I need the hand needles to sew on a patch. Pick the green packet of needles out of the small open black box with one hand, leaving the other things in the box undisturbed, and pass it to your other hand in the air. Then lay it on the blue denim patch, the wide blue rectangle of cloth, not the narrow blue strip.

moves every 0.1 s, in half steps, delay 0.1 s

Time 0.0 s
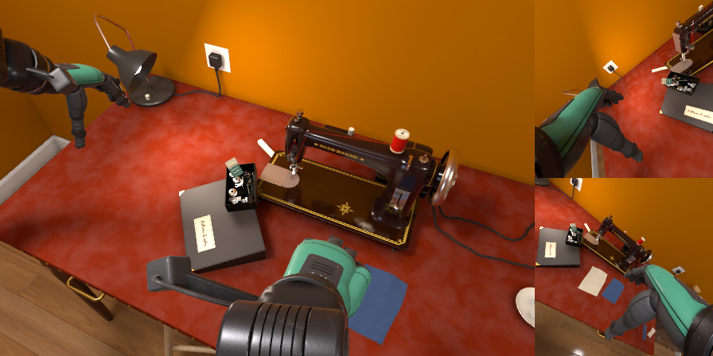C551 R509610287499600500542500591096t515488623i521606624m504606625r487607622l472604602e495621206 L423617374499600500458500409096t515512623i521394624m504394625r487393622l472396602e335605347

hold
Lm500502500
Li498500500m500519499r500511501l500502501
Li496500500m500544485r500542494l502524507
Li495500500m501555462r502563467l506554496
Lm502540457r503550448l507561468
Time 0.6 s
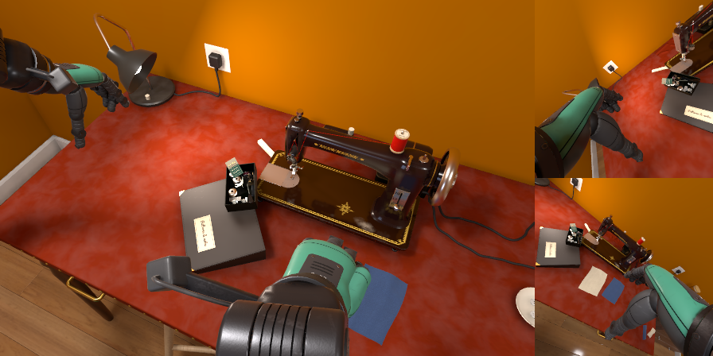C551 R509610287499600500542500591096t515488623i521606624m504606625r487607622l472604602e495621206 L423617374499600500458500409086t515512623i518395624m504428617r487424620l473411608e335605347

Li498500500m502517469l505538455
Lm501504488l501511465
Lm500501494l500500486
Lm500500496r500500495l501500495
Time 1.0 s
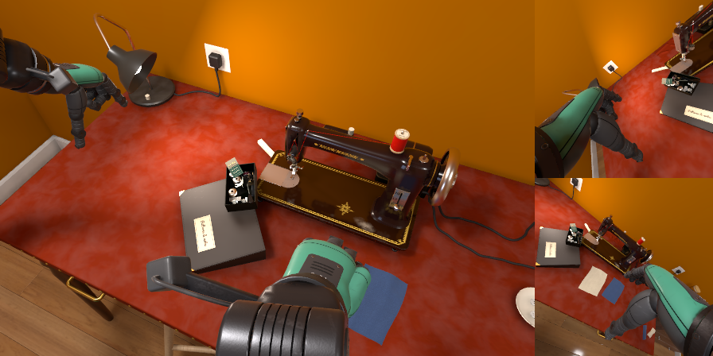C551 R509610287499600500542500591096t515488623i521606624m504606625r487607622l472604602e495621206 L423617374499600500458500409072t515512623i515395624m506456579r490460571l478462564e335605347

Rm500498500 Ll501499497
Ri498500500m500481499r500489501l500498501 Lm500500498
Ri496500500m500456485r500458494l502476507
Ri495500500m502445462r502437467l506446496
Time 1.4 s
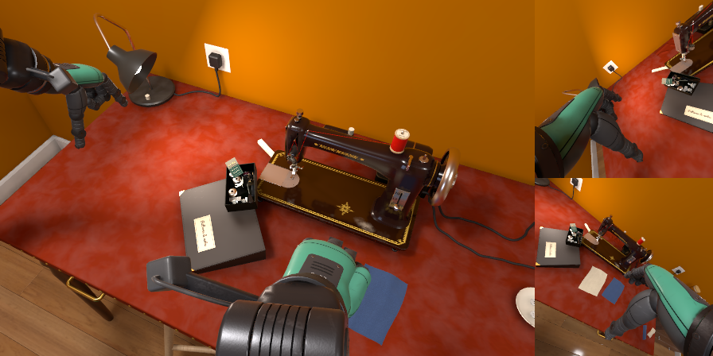C551 R509610287499600500542500591096t515488623i520606624m504593625r487599622l472602603e495621206 L423617374499600500458500409072t515512623i515394624m506456574r490460566l479461560e335605347

Rm502460456r503450448l507439468
Ri498500500l505462455
Rl501489465
Rm500499494l500500486
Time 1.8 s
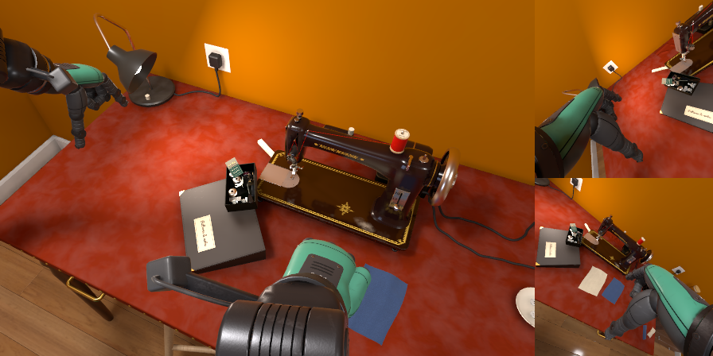C551 R509610287499600500542500591071t515488623i516605624m506544580r490540572l479537570e495621206 L423617374499600500458500409072t515512623i515394624m506456574r490460566l479461560e335605347

Ri500499500m500500495r500501495l500501494
Rt500506501i500494501 L504508506495496496500t500494502i500505502
Rt500511501i500489501 L513520514489488489500t500489502i500511502
Rt500512501i500486498 L520532524484482482500t500489501i500511501
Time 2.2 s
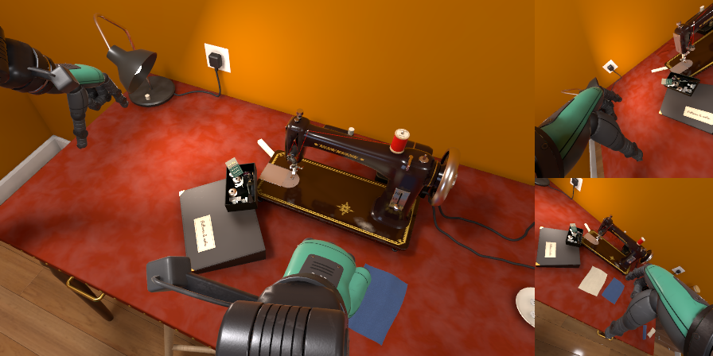C551 R509610287499600500542500591066t515491624i516601625m506544574r490540567l478539560e495621206 L423618375501600498460499408068t515509624i515397625m506456574r490460566l479461560e335605347

Rt500511499i500486492 L525538528479478478500t500489500i500512500
Rt500510493i500487484 L524540530477478477500t500491499i500510499
R498498499t500512485i500489485 L524542530477478477500t500490500i500512500
Rt500511484i500496492 L524542530479478478500t500488500i500512500
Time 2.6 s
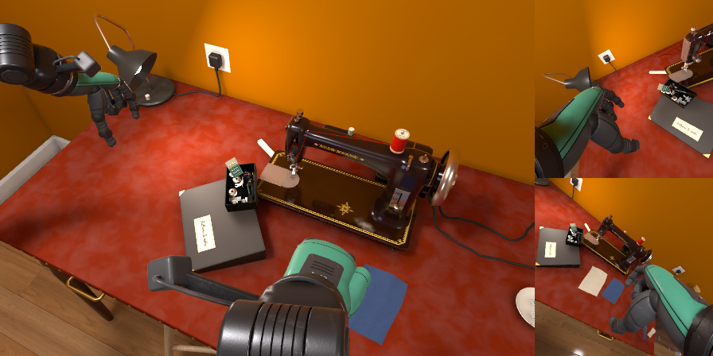C551 R509610287499600500542500591040t515507621i516580613m506544574r490540566l479539560e495621206 L429626380517597485473490404045t515495624i515414625m506456574r490460566l479461560e337611350

Rt501510489i501496498 L526542531479476478500t500488500i500512500
R504508510505502504500t500505495 L526540531477476477500t500490500i500512500
R511520526512508512500t500503498 L525542528478476475500t500491500i500512500
R515532541519512517500i500496499r500500499l500500499 L525544528478476475500t500491500i500510500e501530509
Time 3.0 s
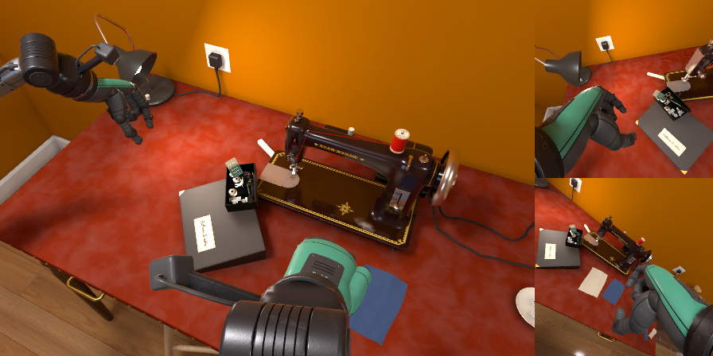C551 R509611289497600502543499590026t516518607i516575608m506544574r490540566l479539560e495621206 L435635386535590474487477404024t515482625i516429625m506457574r490460566l479461560e339618352

R516538548522512520500t500504499i500494498m501500497r500500497l501501498 L525544528479478478500t500490500i500505500
R518540549524512521500t501500500i500500499m501500500r500499500l501500500 L525542528479478478500t500496499i500506499l500500499
R518540549524514521500i500502500m500500501r500500501l500500501 L526544526479478478500t501482495i502520494m500500498r500499498l500500498
R518538551524514521500l500500501 L525544528477476477500t500497500i499500500m500500501r500499500l499500500
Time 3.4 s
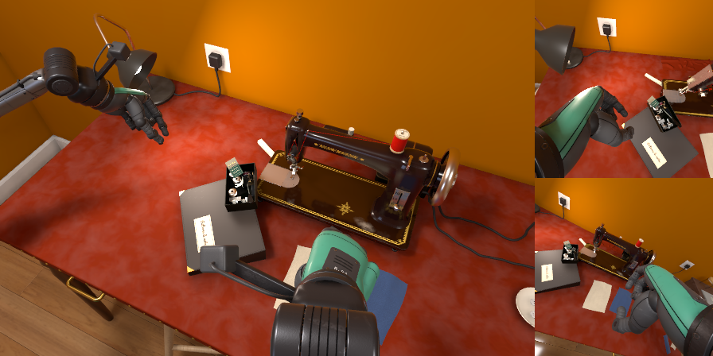C551 R512619299484597518552493585023t516520606i517572607m507543573r490540565l479539559e498631209 L441643391553578468497464407010t515472624i516438625m506457574r490460566l479461559e339624354

R518538551524514521500 L524544525477476477500t501489497i502508497m500500499r500500499l500500499
R516540548524514521500 L525544524479478478500t499506502i498489503m500500501r500500501l500500501
R516540548524512521500 L526544522479478478500i499493502
R516540550524512521500 L526544522479478478500
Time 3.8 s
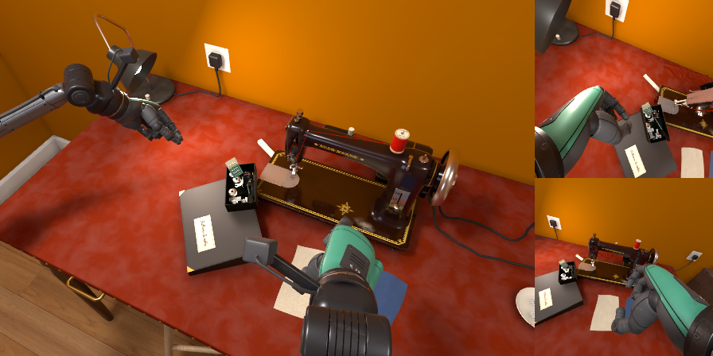C551 R516627310473589536562488578025t517519606i517574607m506544574r490540566l479539560e499643213 L447652396570564466505449414001t516465623i516442624m506456574r490460566l479461559e341632355

R518540551524514521500 L526546520479478478500
R516540550524514521500 L527548518481478479500e504532500
R516540550524514521500 L526550515481478479500e504532500
R516540550522514520500 L526552511481478479500e503536497
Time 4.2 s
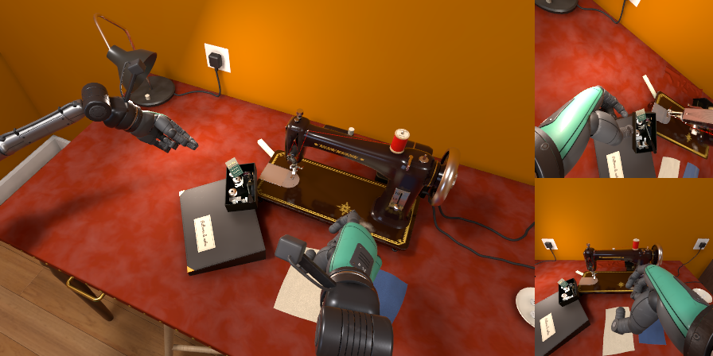C551 R519635321465578552570485570025t517519606i517574607m506544574r490540566l479539560e499655216 L453661400583547470509436423008t515470624i516437625m506456574r490460566l479461560e342640355

R516540548522514520500 L527554503481480479500
R514536543521512518500 L526552496484482482500
R510532537519510517500e490534509 L522546494487484486500
R507520525512508512500e494520504 L515528495491490492500
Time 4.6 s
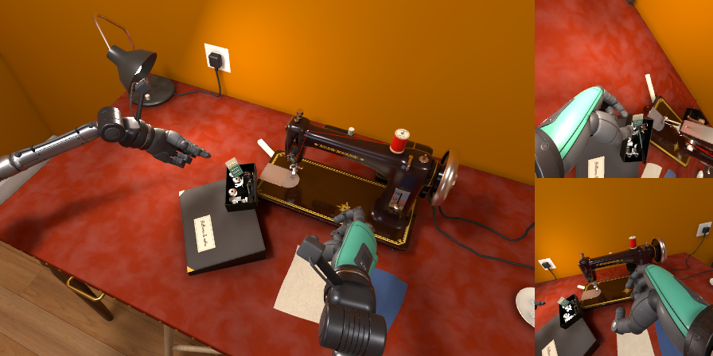C551 R522643331460564566578486561025t517519606i517574607m506544574r490540566l479539560e497664219 L459671401592532477509426434008t515470624i516437625m506456574r490460566l479461560e343647354

R502510512 L505512498495496496500
hold
hold
R501498498
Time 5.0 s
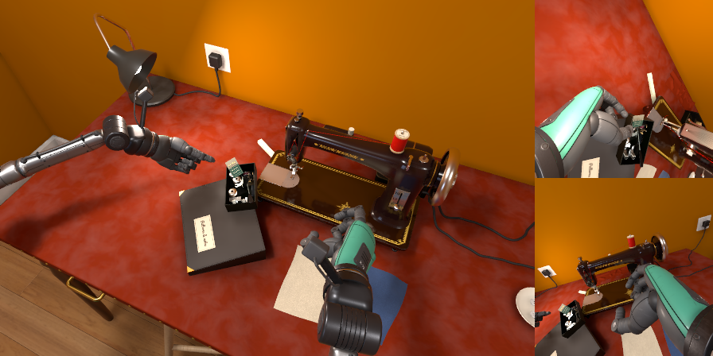C551 R522644334460560569580486558025t517519606i517574607m506544574r490540566l479539560e496667220 L460674401593529479509423436008t515470624i516437625m506456574r490460566l479461560e344650353

hold
L503502503
L518512514
L534520521500498500500
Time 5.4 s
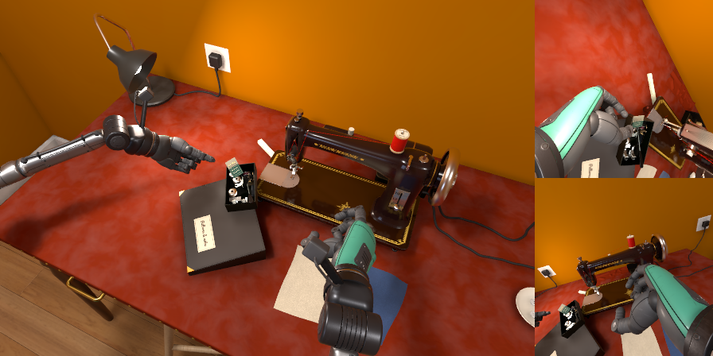C551 R522644334460560569580486558025t517519606i517574607m506544574r490540566l479539560e496667220 L461674401593529479509423436008t515470624i516437625m506456574r490460566l479461560e344650353

R500500500 L543522516
L542516505
L537510494
L530504491
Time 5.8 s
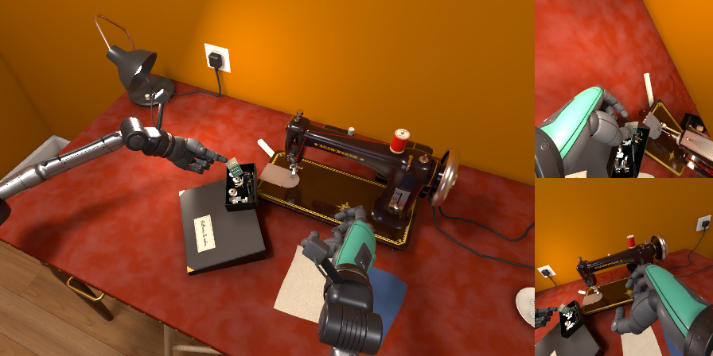C551 R523644334460560569580486558025t517519606i517574607m506544574r490540566l479539560e496667220 L469679404593529479510423437008t515470624i516437625m506456574r490460566l479461560e355651350

L518502494
L507500499
hold
hold
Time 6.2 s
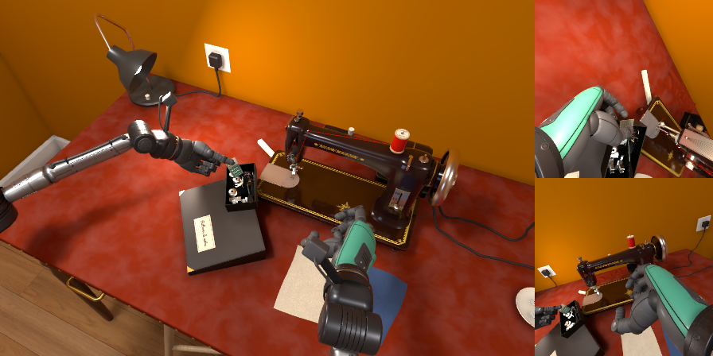C551 R522644334460560569580486558025t517519606i517574607m506544574r490540566l479539560e496667220 L472679403594529480510423436008t515470624i516437625m506456574r490460566l479461560e359650348

hold
Lt500499500i500501500
Lt500495500i500505500
L499498497
Lt500495500i500506500
L500498500t500496500i501506500
Lt500496500i501506500
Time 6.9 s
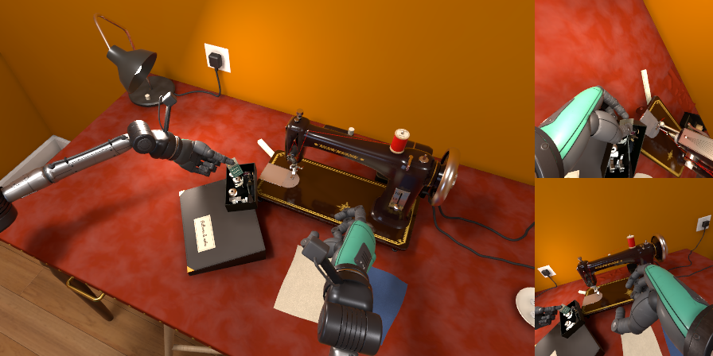C551 R522644334460560569580486558025t517519606i517574607m506544574r490540566l479539560e496667220 L472679403594529480510424436001t515465624i516442626m506456574r490460566l479461560e359650349

L500498500t500496500i501505499
Lt500496500
Lt500499499i500503499
Lt501495498i501507498m500500498r500500498l500500498
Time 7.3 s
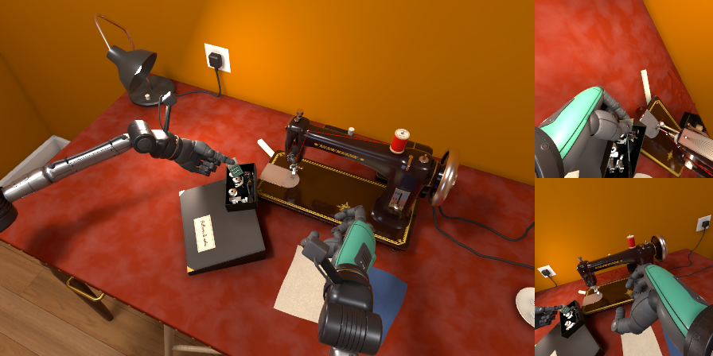C551 R522644334460560569580486558025t517519606i517574607m506544574r490540566l479539560e496667220 L472679403594529480510424436000t515462625i517448626m506457574r490460566l479461560e359650348

Lm500500497r500500497l501500497
Li501506498m500500497
Lt500495498m500500497r500500497l501499497
Lm500500497r500500497
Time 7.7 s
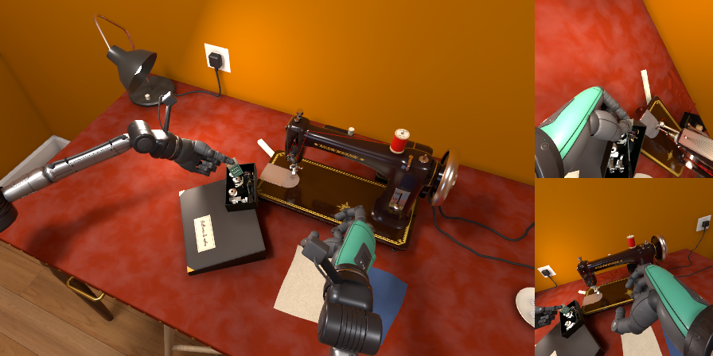C551 R522644334460560569580486558025t517519606i517574607m506544574r490540566l479539560e496667220 L472679403594529480510424436000t515461624i517449625m506456571r490460563l479461557e359650348

L500486500m500500497
L500464500m500500497r499499498l500499498
L504446491497500501500
L510442481494500499500e506466501
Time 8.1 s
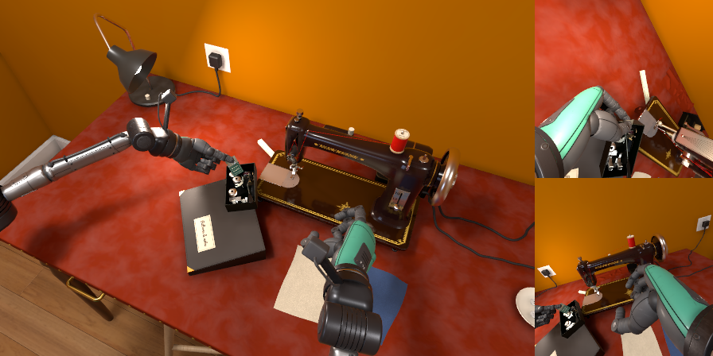C551 R522644334460560569580486558025t517519606i517574607m506544574r490540566l479539560e496667220 L472676403594529480510423436000t515461624i517449625m506456568r490459561l479460555e359649349

L525446463489498500500
L535456448483496499500
L544468432478496500500
L548470427477496499500
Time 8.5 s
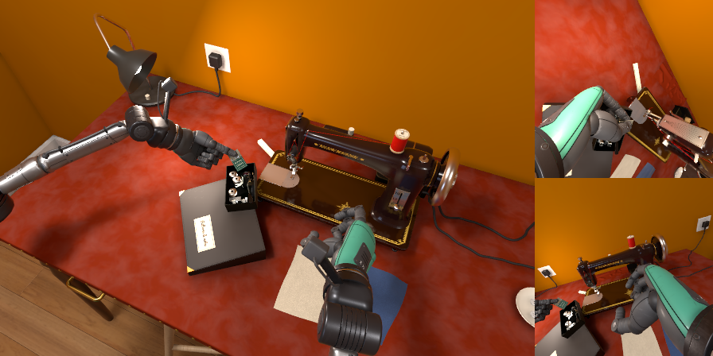C551 R522644334460560569580486558025t517519606i517574607m506544574r490540566l479539560e496666220 L477665396594527479511419442000t515461624i517449625m506456567r490459560l479459554e362643348

L553474421475496498500
L555476417472494499500e537478479
R491504507 L556478413472494499500e537466479
R476512520 L556480415472496499500e537458474
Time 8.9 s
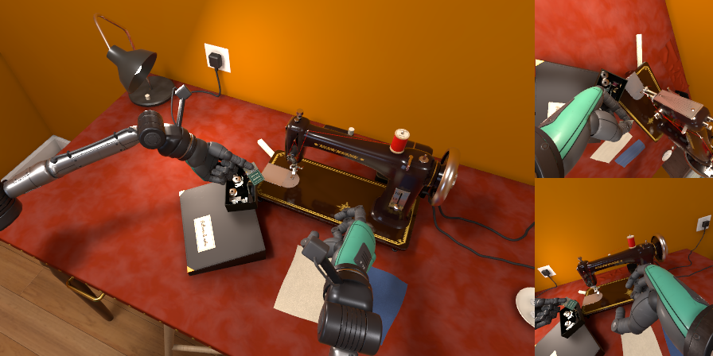C551 R522644334460560569580486558025t517519606i517574607m506544574r490540566l479539560e496666220 L487660381595523478512410458000t515461624i517449625m506456567r490459560l479459554e369640344

R465518531 L555482417473496497500e539460471
R461518536 L553482422475494498500e541470465
R462518534503500499500 L545484430478496500500e538484466
R466518529 L535488443482498501500e533494468
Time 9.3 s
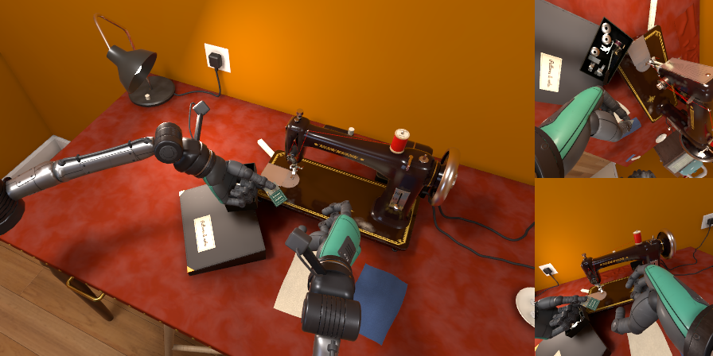C551 R517648339460560569580486558025t517519606i517574607m506544574r490540566l479539560e496667221 L499656364596517479512404476000t515461624i517449625m506456567r490459560l479459554e377632338

R476512520 L522492464487498499500
hold
R497500501 L502498496
hold
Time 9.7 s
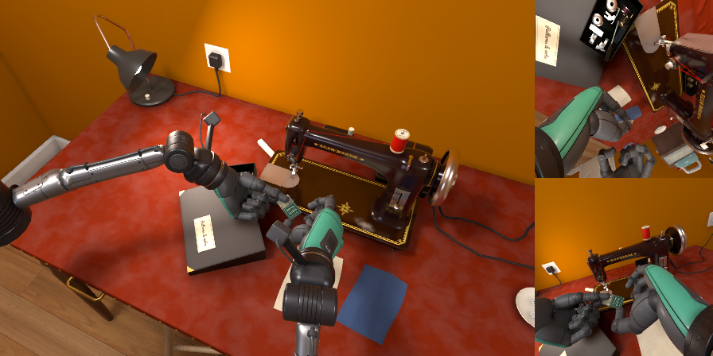C551 R512650344460559570580486558025t517519606i517574607m506544574r490540566l479539560e496668223 L504654356597515479512402486000t515461624i517449625m506456567r490459560l479459554e381632334

R500500500
R498510504501500503500
R499524508505502504500
R496532514507502505500
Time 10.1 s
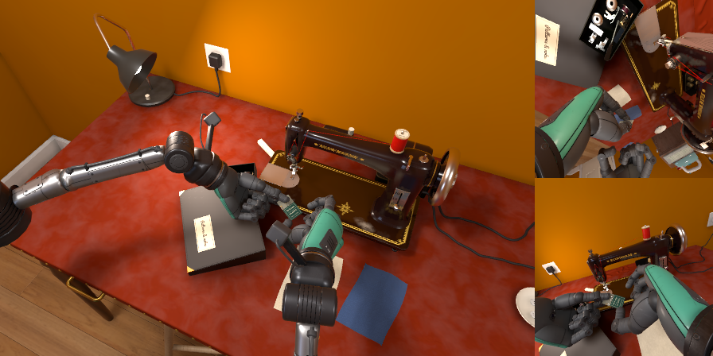C551 R512651344460559570580486558025t517519606i517574607m506544574r490540566l479539560e496669223 L504654355597515479512402486000t515461624i517449625m506456567r490459560l479459554e381632334

R492528518
R490520519
R488514519
R490508513
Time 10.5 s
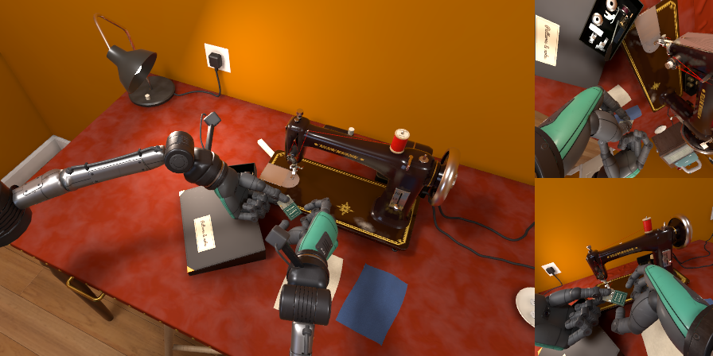C551 R510657348459556572581486557025t517519606i517574607m506544574r490540566l479539560e494673225 L504654356597515479512402486000t515461624i517449625m506456567r490459560l479459554e381632334

Lt502495499i501504499r500499499
hold
hold
hold
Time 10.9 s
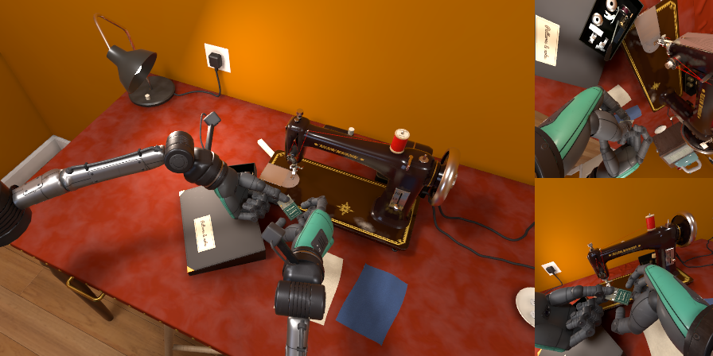C551 R509658349459556572581486557025t517519606i517574607m506544574r490540566l479539560e494673226 L504654356597515479512402486000t515461624i517449626m506456567r490458559l479459554e381632334

R500500500t500504500i500496500
hold
R500500500t500504500i500496500
R500500500i500496500
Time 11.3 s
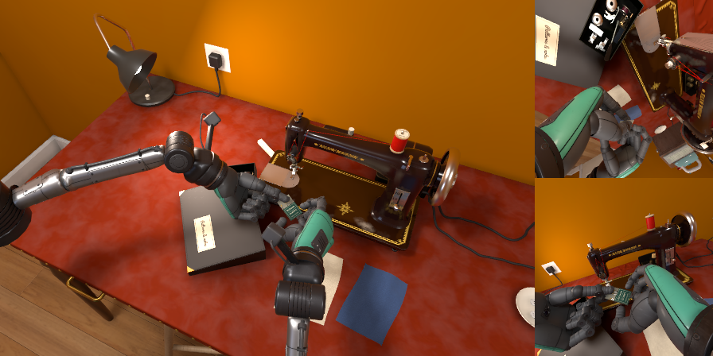C551 R509658349459556572581486557021t517522606i517571607m506544574r490540566l479539560e494673226 L504654356597515479512402486000t516461624i517449625m506456567r490458559l479459553e381632334

Rt500503500i500496500
Ri500496500
Rt500503500i500496500
Rt501503500i501496500
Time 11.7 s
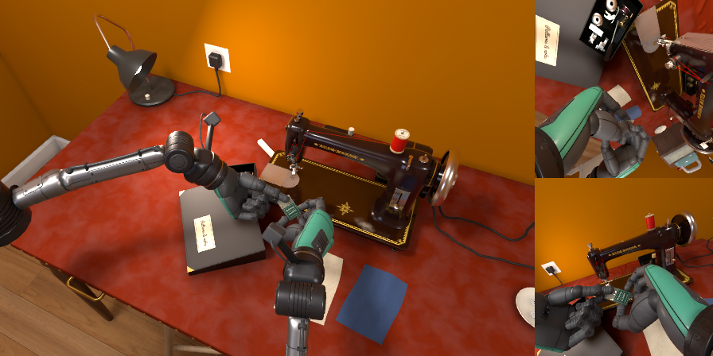C551 R509658349459556572581486557015t517525606i517567607m506543574r490540566l479539560e494673226 L504654356597515479512402486000t516461624i517449625m506456567r490458559l479459553e381632334

Rt501503500i501495500
Rt500500499i500499499
Rt500503498i500497498m500500497r500500497l500500498
hold
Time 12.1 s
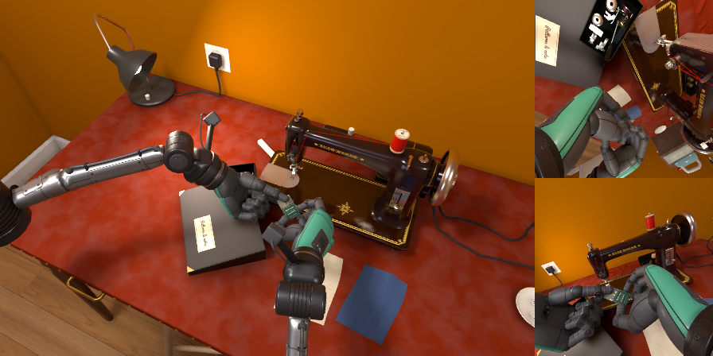C551 R509658349459556572581486557013t517526607i518565608m506543574r490540566l479539560e494673226 L504654356597515479512402486000t516461624i517449625m506456567r490458559l479459553e381632334

Rt500504499i501495499m500500497r500500497l501500497
Rm500500497r500500497
Rm500500497r500500497l501501498
Ri501495498m500500497r500500497l500500498
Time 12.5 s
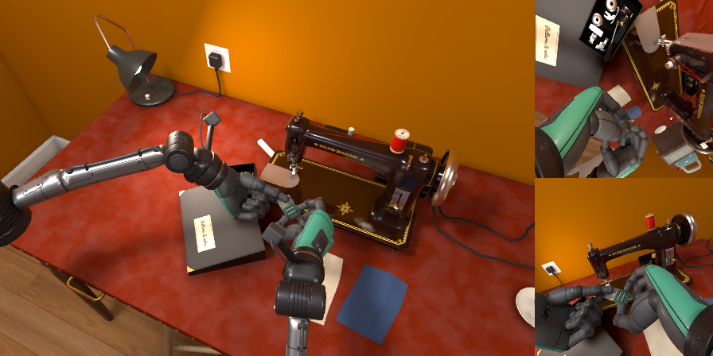C551 R509658349459556572581486557013t517527607i518566608m506544570r490540562l479539557e494673226 L504654356597515479512402486000t516461624i517449625m506456567r490458559l479459553e381632334

hold
Rm500500497r500501497l500500498 L498498499t500497499i500502499
L496498500t500501500i500499500
L483496504
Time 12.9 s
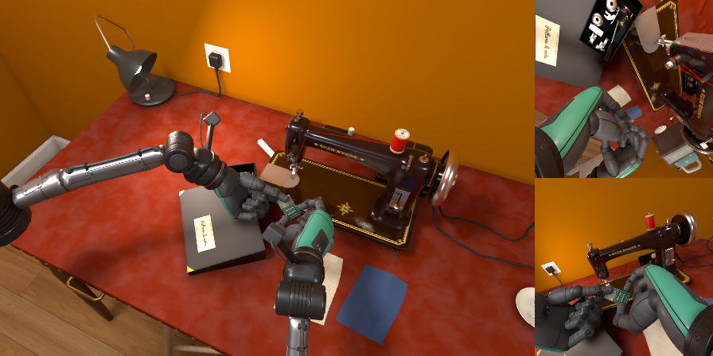C551 R509658349459556572581486557013t517527607i518565608m506544567r490540559l479539554e494673226 L504654356597515479512402486000t516461624i517450625m506456567r490458559l479459553e381632334

Rm500501499r499501499l500501499 L466494507t501501500i500497501
R515504491498496499500 L446490514t500501500i499496501
R535510478494490498500t500502499i500496498 L435486514t500503500i499494501
R557518463489482495500t500501499m500500501r500500501l500500501 L427484514t500509500i498485501m500500503r500501503l500501502e421488547
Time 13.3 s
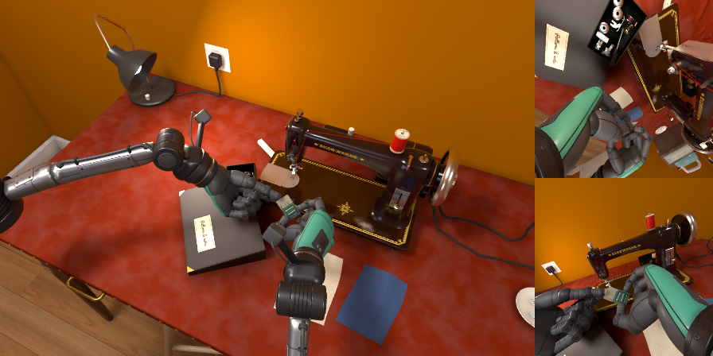C551 R510658349459556571580486558013t517527607i518565608m506544565r490542558l479541553e494673226 L498653357597515479512402486000t516464624i517449625m506456567r490458559l479459553e374632341

R572522452487478495500m500499502r500500502 L421482512i498484501m500500505r500502503l500501504
R579524447485476494500 L423480513t500504500i499491499m500500506r500502504
R579528447485476494500m500500502l501500501 L433484510m500501503r500501503l501501504
R577532452486476492500 L456488507m500500502
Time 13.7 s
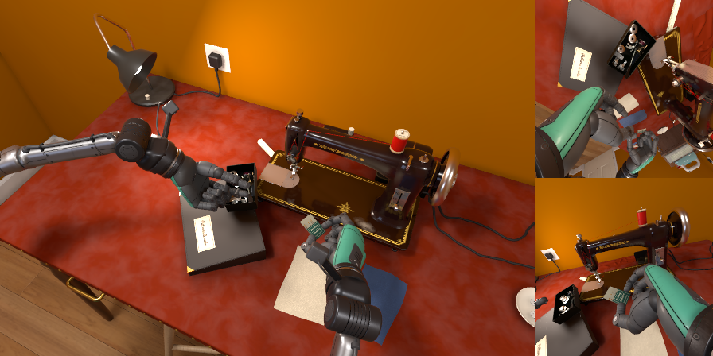C551 R523663339451563560571489570013t518527607i517565608m506544567r490542559l478541554e495669223 L482650360597515479512402486011t516472624i515436626m506456572r490460562l478460557e358630349

R572538454488478493500t499502498 L480494502m500500501r500500502
R566542456490482493500t499503498m500500499 Ll500500501
R558548460489484495500i501495498r500500499l500500499 Lm500500501r500499501
R549554466491488496500m500500498
